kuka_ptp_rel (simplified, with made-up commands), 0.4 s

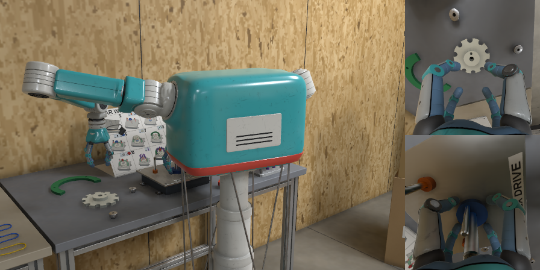R joints 78 3 -83 83 75 -81 -33, 335 87 914, 0 0 -100, -62 79 0, 66, tips 0 -39 123, 41 0 123, 0 40 123, -40 0 123. L joints 54 102 -71 137 -93 68 -93, 280 401 1003, -1 0 -100, -78 -62 1, 59, tips 0 37 123, 37 0 123, 0 -36 123, -36 0 123. Torso joints 535. Base. Camera -1240 657 1494, 89 -39 -25, -40 -92 0

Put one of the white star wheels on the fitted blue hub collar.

R: PTP_REL {A1 5.41, A2 3.03, A3 6.37, A4 4.97, A5 5.14, A6 -6.11, A7 1.98}
R: SET_index({index_x -1.8, index_y 0.0, index_z 0.0})
R: SET_middle({middle_x 0.0, middle_y -1.7, middle_z 0.0})
R: SET_ring({ring_x 1.3, ring_y 0.0, ring_z 0.0})
L: GRIP(59.0)
